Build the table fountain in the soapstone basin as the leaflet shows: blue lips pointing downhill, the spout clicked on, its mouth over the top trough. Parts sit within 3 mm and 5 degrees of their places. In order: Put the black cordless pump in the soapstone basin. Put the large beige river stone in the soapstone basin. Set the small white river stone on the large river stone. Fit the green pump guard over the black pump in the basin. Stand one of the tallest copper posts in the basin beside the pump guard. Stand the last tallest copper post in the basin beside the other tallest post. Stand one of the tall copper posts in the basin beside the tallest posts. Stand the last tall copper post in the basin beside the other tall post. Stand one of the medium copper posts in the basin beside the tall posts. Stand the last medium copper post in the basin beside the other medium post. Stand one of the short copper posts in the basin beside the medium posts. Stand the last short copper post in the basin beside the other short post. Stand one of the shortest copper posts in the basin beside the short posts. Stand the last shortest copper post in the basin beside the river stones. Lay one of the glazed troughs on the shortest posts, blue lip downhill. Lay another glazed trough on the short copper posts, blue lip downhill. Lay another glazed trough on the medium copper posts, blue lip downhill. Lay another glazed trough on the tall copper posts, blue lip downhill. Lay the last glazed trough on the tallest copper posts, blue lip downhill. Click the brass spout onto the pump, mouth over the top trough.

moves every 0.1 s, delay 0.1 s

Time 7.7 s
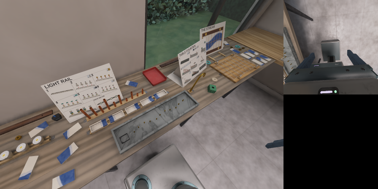C553 R628606256501600501550500413110e554517221 E560554

B452500501
B446500500
B441500500
B437500499
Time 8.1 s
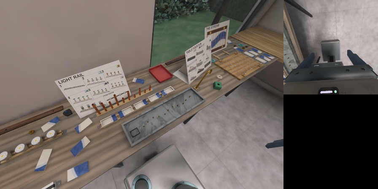C553 R628606256501600501550500413110e551517219 E560554

B434500499
B430500499
B428500499
B426500499
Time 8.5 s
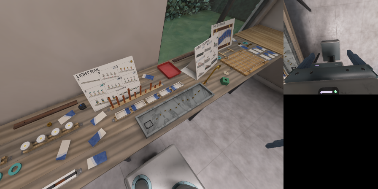C553 R628606256501600501550500413110e554517221 E560554

B425500499
B425500499
B426500499
B427500499
